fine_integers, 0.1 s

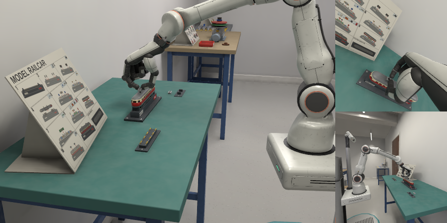R 674 -138 94, 0 0 -100, 98 -21 0, 0, tips 24 51 155, 26 79 157, 9 64 89, -14 60 80, -31 60 72. Base. Camera 486 1193 485, 6 -94 -34, -100 -6 0
67398,-13772,9385,24437,19696,-44,0,2427,5066,15457,2618,7891,15703,948,6417,8863,-1415,6033,7994,-3134,5966,7224,0,0,0

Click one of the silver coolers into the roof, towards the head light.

67396,-13819,8831,24470,19636,-58,56,2534,5693,15186,2708,7340,15427,951,6419,8853,-1474,6000,8050,-3083,5964,7211,-6,-2,0
